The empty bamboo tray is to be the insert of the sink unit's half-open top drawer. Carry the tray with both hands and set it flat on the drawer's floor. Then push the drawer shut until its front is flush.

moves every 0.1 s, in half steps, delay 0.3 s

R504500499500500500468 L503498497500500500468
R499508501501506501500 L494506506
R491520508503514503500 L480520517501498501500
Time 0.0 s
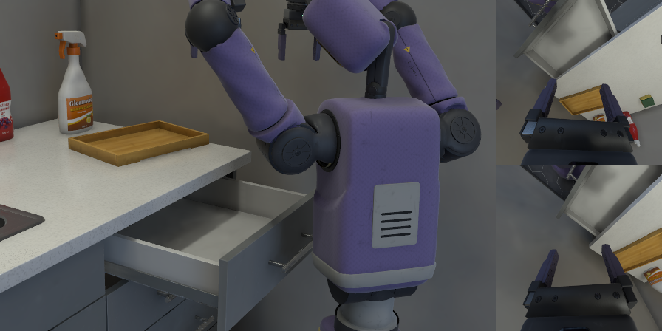C517 R532543586500600500405500470068e576519560 L489538550500600500405500470068e491519502

R480532517503526506500e494516523 L460536531504494504500
R471544525504542507500e493522532 L443550542506490506500
R467552529506558511500e493522532 L436556549507486507500
R466552528505568514500e495524530 L436556549508484509500
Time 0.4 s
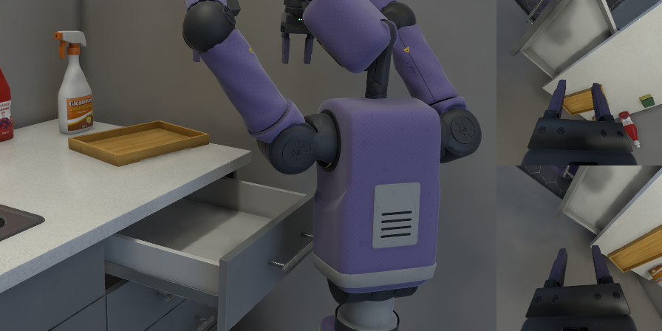C517 R529547588498600502402498481036e576521562 L484543554499600501405499468036e488521504

R469546525505574517500e494520525 L441552543510484510500
R473540524504576518500e496516518 L447546538511484511500
R477536520503576520500e497514514 L451540533511484511500
R479534518501576521500e498514513 L456536532511484509500
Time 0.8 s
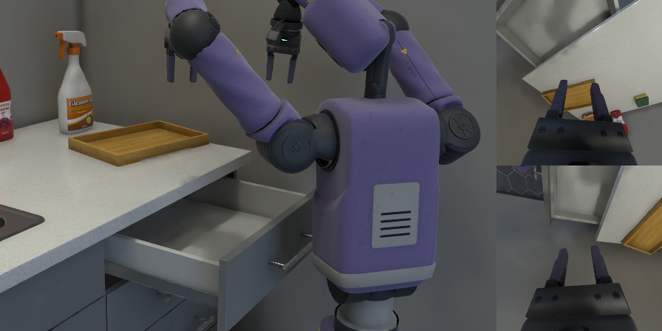C517 R521558595491599508405489531036e575525568 L469556565493600506410496457036e483525509

R480532520498576524500 L460534531511484509500
R480530520497574525500 L461532529511484509500
R480528517495574527500e496512510 L461532529513484507500
R481528515495574527500e497516514 L461532529513484507500
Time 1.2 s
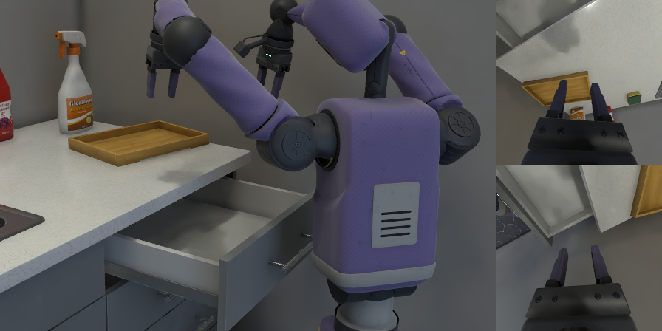C517 R515566600483597516441477578036e575527570 L458565573486598512416494446036e480527513

R481530518494572528500 L461532529513484507500
R479532518491570531500e491518511 L461534529514484509500
R479534518490570532500e491524517 L459538529514484509500
R480538520488570534500e488528520 L456542532513484507500
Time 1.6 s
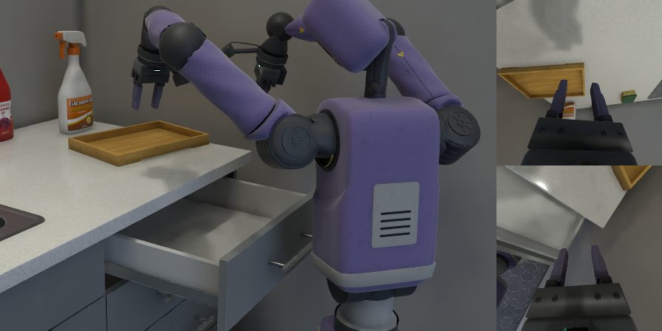C517 R509573605474594524497475597036e575528572 L449572580479596518423495436036e478530518

R479546521487566532500e484534518 L456548535513484507500
R476554521487560532500e480540520 L454554536514486506500
R479552518491542523500e480548522 L459552532510492504500
R484544513496518510500e480548520 L469544522
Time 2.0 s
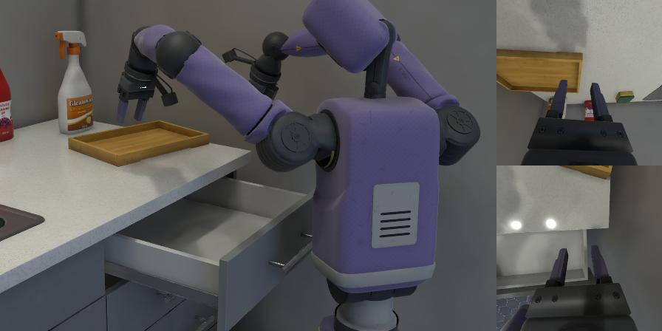C517 R504583609466589531552490585036e573533575 L438583588472593523432498427036e476535525

R494528506e484536513 L484528513
R503510500 L497510503
R506500497
hold
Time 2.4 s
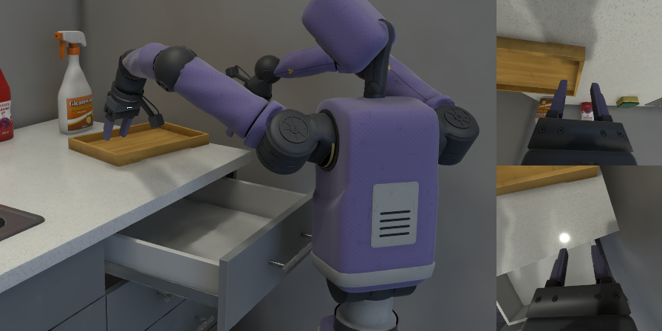C517 R499593613463587533568500574036e570541579 L430593594469592526435500424036e474542532

L504498496
L504500496500498500500
hold
R507498496
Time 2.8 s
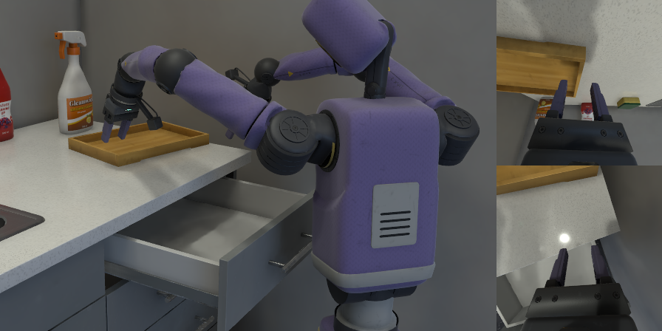C517 R499593613463587534568500574036e570541579 L430593594469591526435500424036e474543532

R509498494
hold
hold
hold
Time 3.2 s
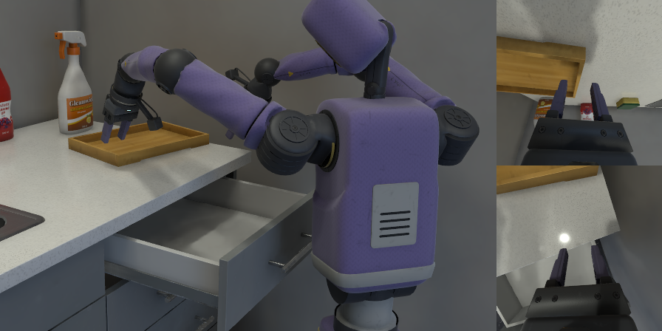C517 R500593613463587534567500574036e571541579 L430593594469591526435500424036e474543533

L500510497501502501500
L499524499
L499534499500502500500
L499536499
L500532500
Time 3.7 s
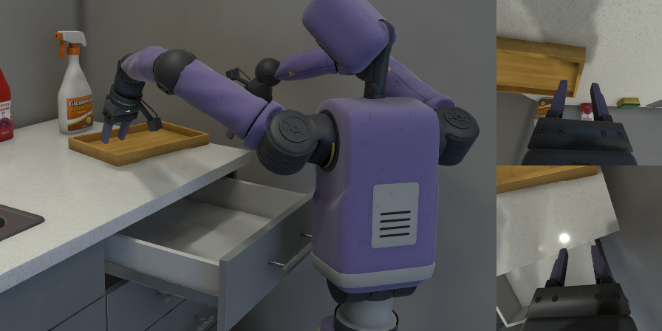C517 R500593613463587533567500574036e570541579 L430595594469591527435500424036e474544533

L501526499
L503514497
hold
hold
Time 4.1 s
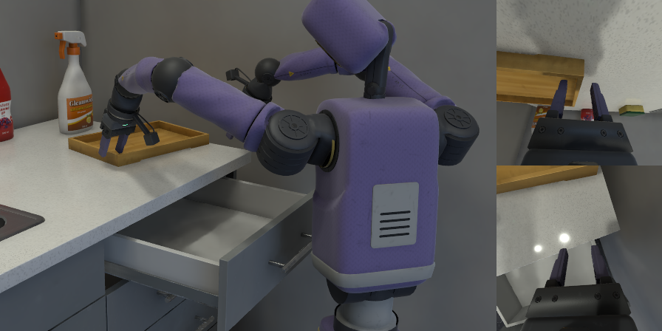C517 R500593613463587533567500574036e571541579 L428603595469591527434500425036e473548535

L507498496500500500464
hold
hold
hold
hold
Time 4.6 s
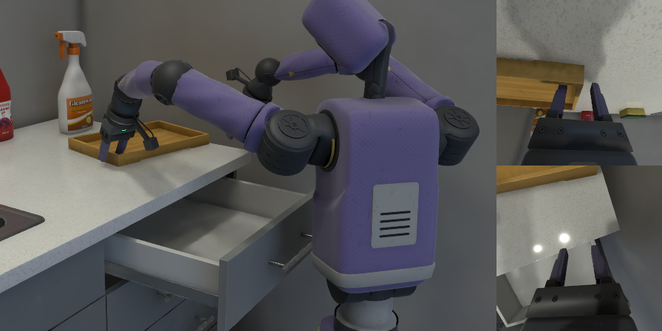C517 R500593613463587534567500574036e571541579 L428604595469591527434500425036e473548535

hold
L506496494
L514496480
L527496462
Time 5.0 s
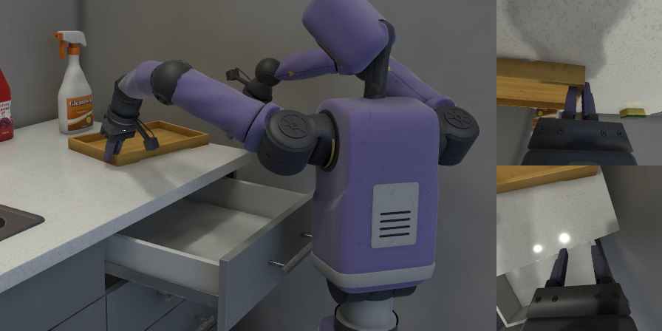C517 R500593613463587533567500574036e571541579 L428604595469591527434500425008e473548535

L540496447500502500500
L547496440
L552498436e501474443
L550498434499504499500e505476445
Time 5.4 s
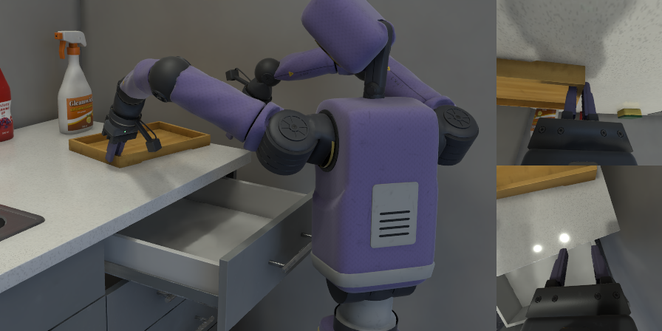C517 R499593613463587533567500574036e571541579 L432604590469591527435500424008e472543526

L549498436
L549498436
L549498436500502500500
L549498436
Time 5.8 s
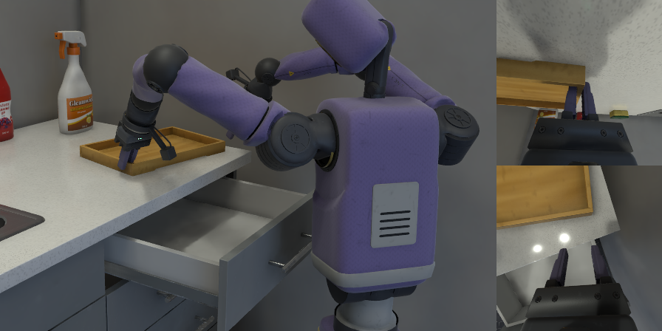C517 R500593613463587533567500574036e571541579 L442604576469591528433500426008e473537511

L547500437499502499500
L545500440499502499500e527476465
L537500450e523482472
L527500462e512498475
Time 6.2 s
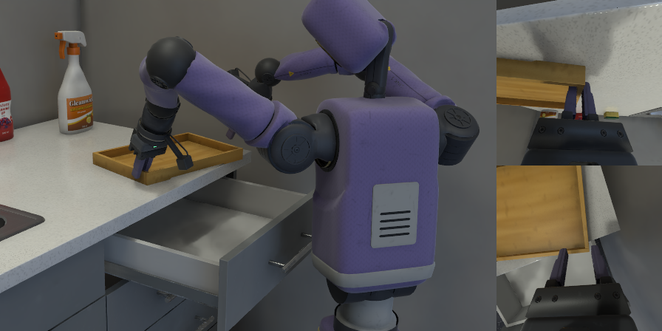C517 R500593613463587533567500574036e571541579 L452604562469591528433500426008e478532499

L516500479e502504484
hold
hold
hold
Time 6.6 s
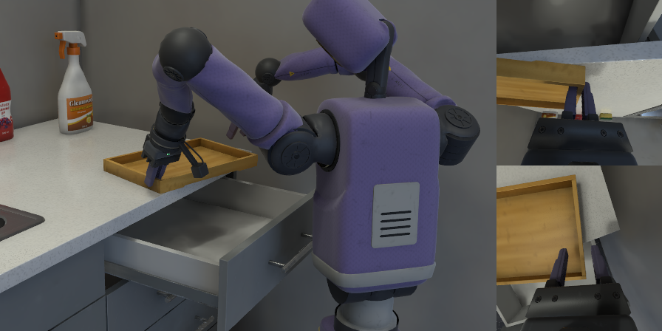C517 R500593613463587533567500574036e570541579 L459604553470591528432500426008e482530493

L503500497500502500528
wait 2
L503498497500500500500
hold
R504498499 L503498500
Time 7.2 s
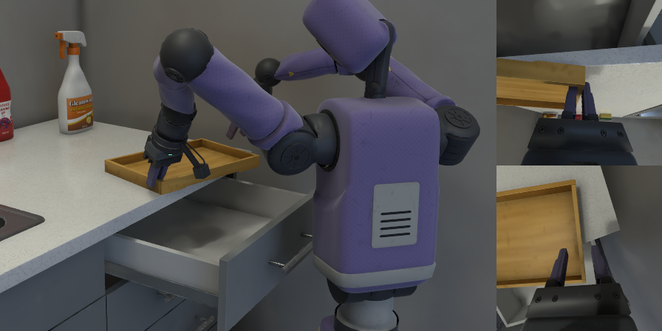C517 R500593613463587533567500574036e570541579 L459605552470591528432500427017e482530493

R503500500 L494498506496500496500
R500506500 L481494515489500489500
R499514501 L471492525482500481500
R497516503501500501500 L469492528476500476500
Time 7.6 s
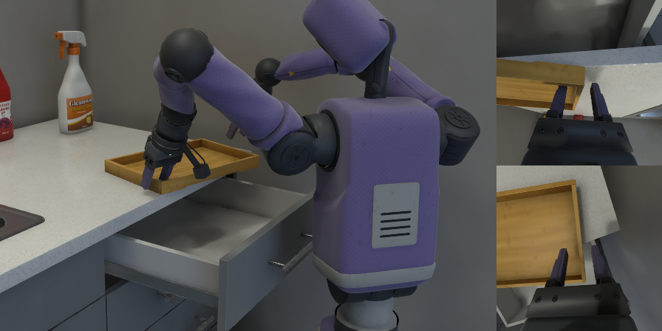C517 R500593613463587534567500574036e570541579 L459604553471592528432500427036e481530493

R497518503e493524507 L473494527472500471500
R501520501e491526508 L479498521474500470500
R501520501e491526506 L484502513474498470500
R500522500e489528506 L491502506473498473500
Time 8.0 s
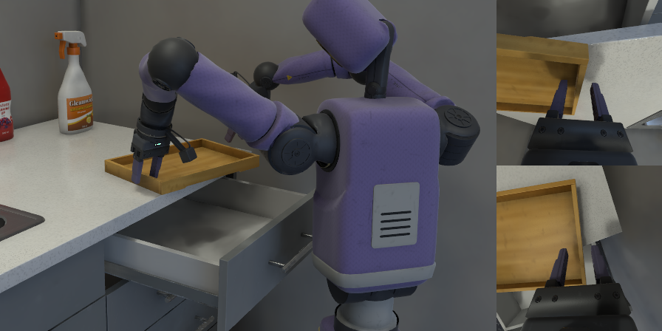C517 R498596614463586534567500574036e569544580 L452603558486598512432500427036e473537504

R500524500e490530507 L497504503476500476500
R503522500e490530507 L501504501480500480500
R503514500500500500464e491524503 L504502499487500487464
R503504497e493516501
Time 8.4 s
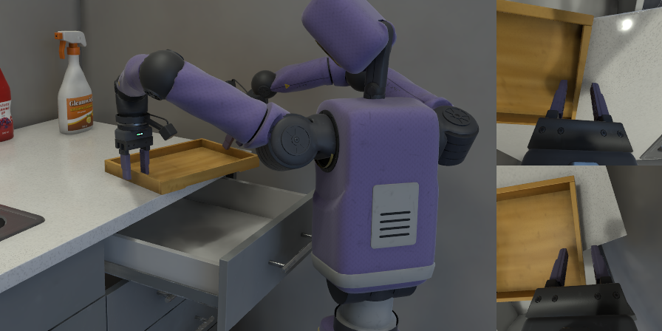C517 R497601615463586534567500574036e568549582 L449604562510599491432500426036e471542519

hold
hold
hold
hold
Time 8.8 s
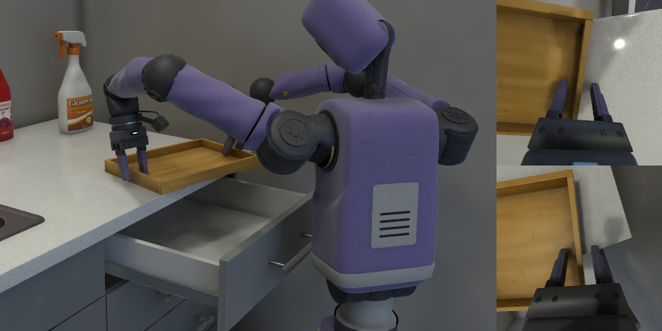C517 R497604615463586534567500574025e568550582 L449605562519597483432500426026e471544524

hold
hold
R504492499 L503492497
R504480499 L503480497
R506470497 L504470496
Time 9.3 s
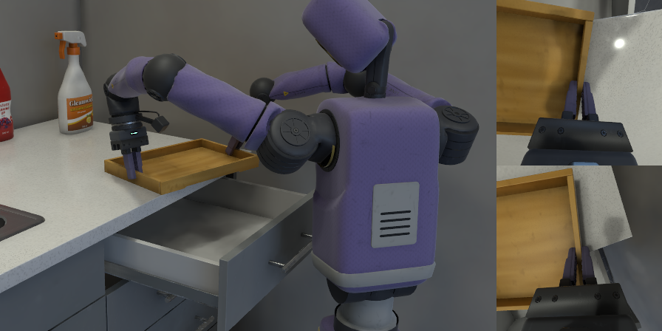C517 R497604615463586534568500574008e568551582 L449605562518597483432500426008e471544524

R507468496 L504466496
R506476494 L504474496
R506488497
hold
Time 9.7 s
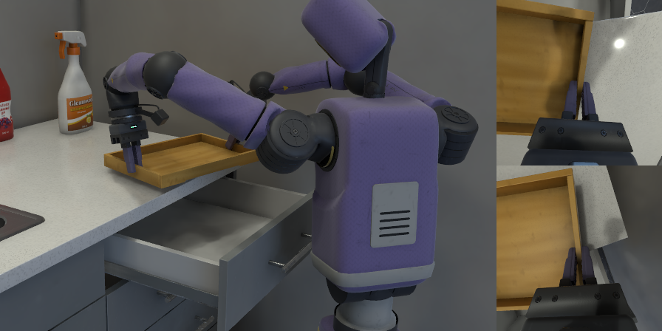C517 R497599615463586534568500574008e568548582 L449599562518597483432500426008e471542523

hold
hold
R516496487500496500500 L521496479500496500500
R529494475500492500500 L544494460500492500500
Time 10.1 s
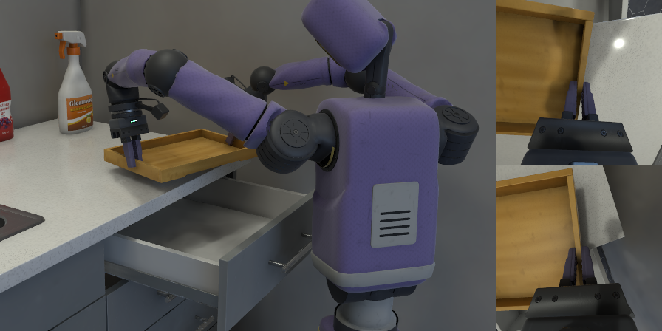C517 R497598615463586534568500574008e568548582 L449598562518597483432500426008e472542523

R541492465500488500500 L563490444500488500500
R547492460499484499500 L576490434499486499500e508486425
R550492457499484496500 L579492432499486496500e515486427
R550492454499484496500 L580492430497486494500e521486432
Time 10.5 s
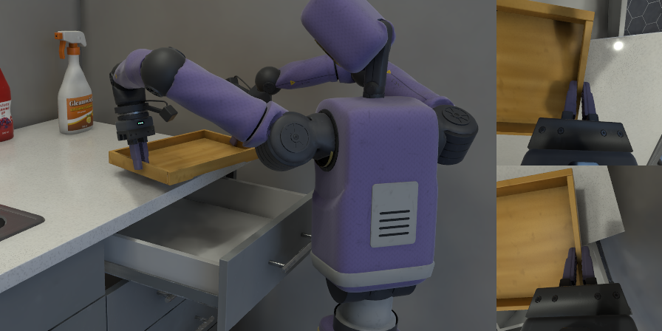C517 R502597611461586532563500577008e575543583 L456598555518597485437500422008e471540511

R552494453497486494500 L580492430494486491500e528482440
R553496451494486491500 L580494430493488490500
R553502451492488489500 L579500432490490487500
R553512451490490484500 L573510437488492481500
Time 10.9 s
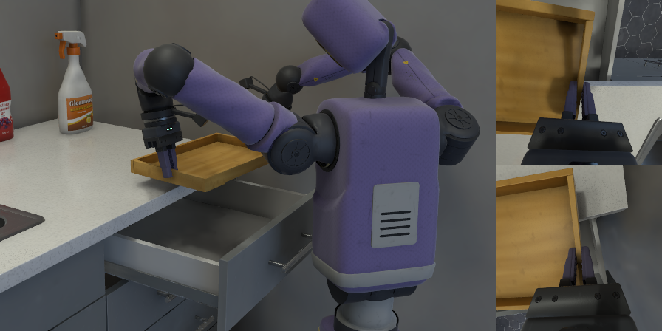C517 R512596601461588526554499584008e585536584 L474597540523596486446501416008e477535494

R541530462489494480500 L554526453488494479500
R527544476488496479500 L532540469486498477500
R509556492489498480500 L510552487488500479500
R494562503493498484500 L494560500490500484500
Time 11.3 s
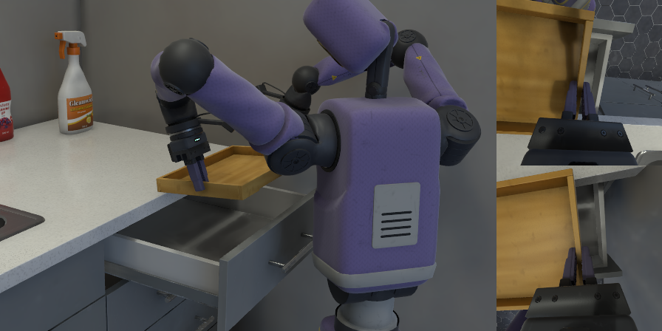C517 R523599591470594517548500588008e590535584 L489600528536592482453501412008e482534486

R480562511496498493500 L482560507496500493500
R473558515500498500500 L476556512500498500500
R474554517507498510500e472534502 L474552514504498510500
R479550512510500519500e477524500 L476550512510500519500
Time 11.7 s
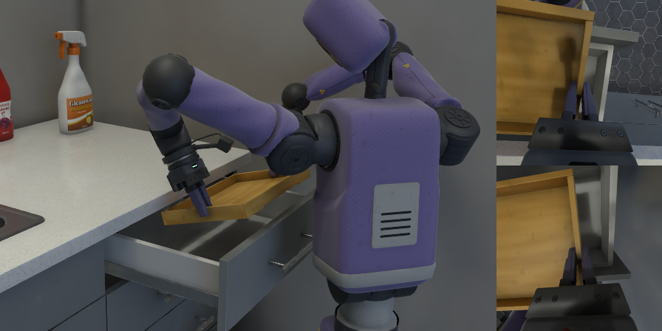C517 R521613591481598510547500588008e582543587 L488613528547585475453500412008e474542492

R487542510512500521500e487518501 L484546507512500521500
R494538506512500521500e494522506 L491540503514500523500
R496544504512498521500e503540514 L493542501511498523500
R496548504511498520500e510560521 L494548500511498520500
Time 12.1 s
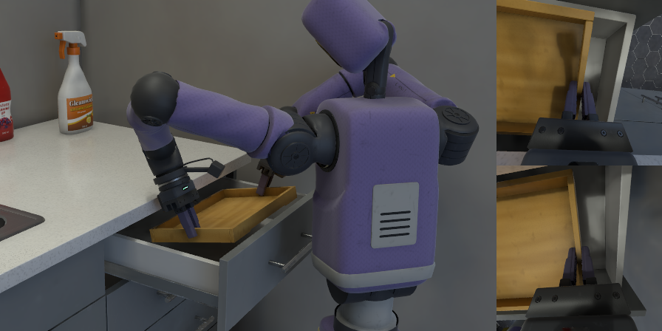C517 R515624595470594516546500589008e577549587 L482625531537591480454500411008e470548495

R497546503508498514500e507560516 L497546500508498514500e493512507
R500542500504498507500e504554510 L499540499506500509500e490528510
R503530500e503540506 L500528497
R504518499501500501500e503528503 L500518497
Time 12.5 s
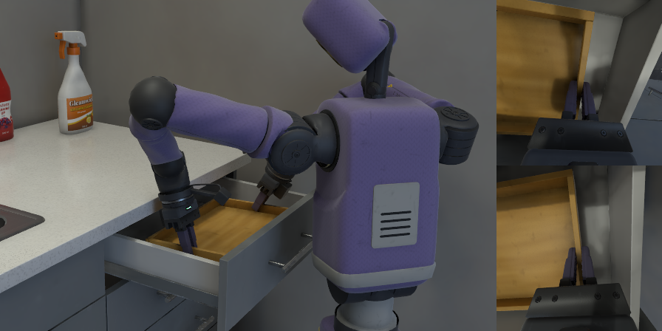C517 R513634596457587522545500589008e579559591 L481635532524596488455500411008e469550497

R504510499
L503502497
hold
L503498497500500500500
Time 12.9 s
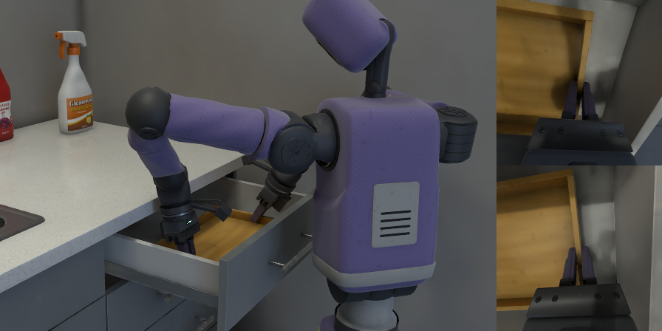C517 R513639596455586523545500589008e580566592 L481640532522597489454500411008e468554497

hold
hold
R504500499500500500517 L503500497500500500517
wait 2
L501498499
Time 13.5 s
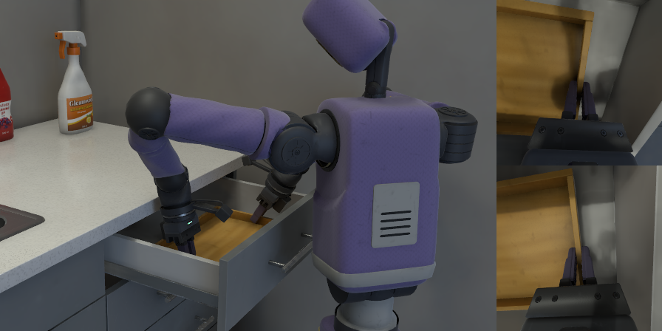C517 R513640596455586523545500589008e580566592 L481640532522597489455500411008e468554497

hold
hold
hold
hold
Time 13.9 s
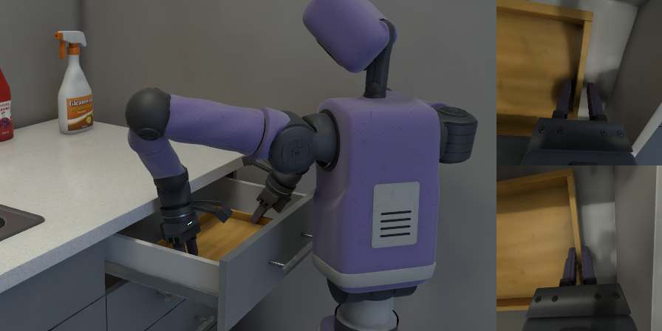C517 R513640596455586523545500589008e580566592 L481640531522597489455500411025e468554497

R504494496 L501496499
R507476493 L501484499
R511456492 L499468499
R519434488 L497452497
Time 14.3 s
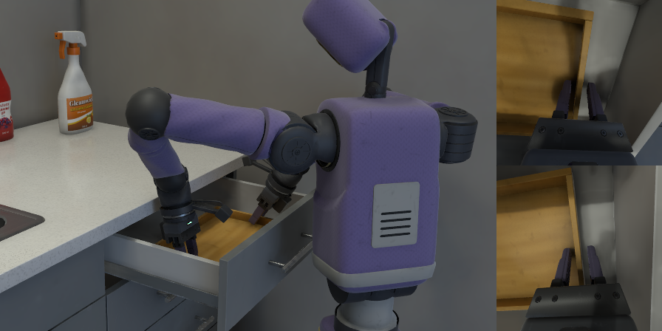C517 R513640596455587523545500589025e580565592 L481640532522597489455500411025e468554497

R526420483499502499500e524436496 L496436496
R533416476493514496500e521434490 L493424493
R539422471487530493475e520438486 L490418493
R547434465485542490500e513444482 L489418489
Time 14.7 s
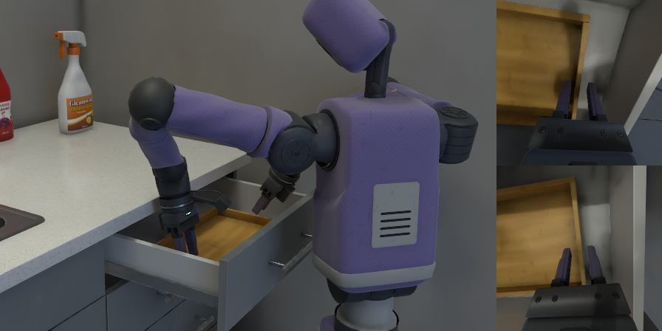C517 R516628594455587523545500589025e585555592 L480632532522597489455500411025e471545495

R556446460485552487500 L487420484
R560462458486556486500 L486428483
R561478460486558486500 L489438483500500500531
R560490461489558486500 L490448481
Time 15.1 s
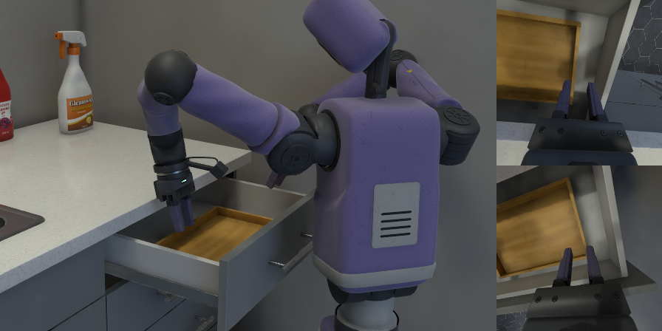C517 R525612588466591525566504575007e590541588 L477614530522597489455500411025e480535488

R560498461492560486500 L490458484e511498486
R560508461495560486500 L493470487e502508487
R556518463499558487500 L496480490e497510491
R547536468500550489500 L500490494e496506499
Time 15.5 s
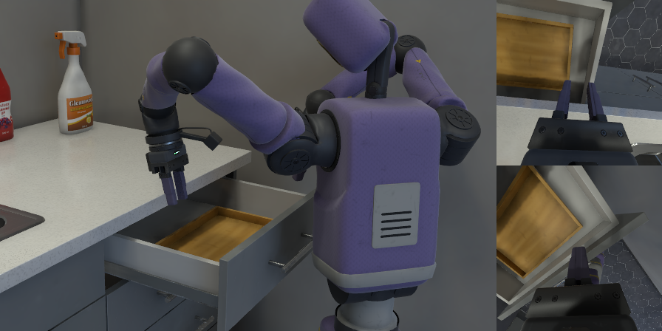C517 R538608579487596527592502539000e590536585 L474601526522597490455501411031e485532483

R539554474500538492500
R521558485500520494500e459528501
R506548494e467526501
R503526497500502500500
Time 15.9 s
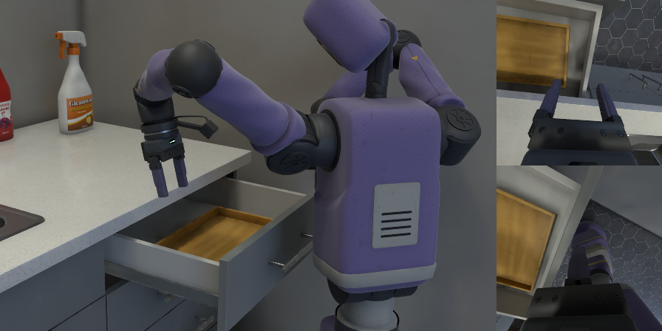C517 R549614572506596527600494499000e583536584 L473598525522597489455501411056e486533482

R503508497
hold
hold
hold
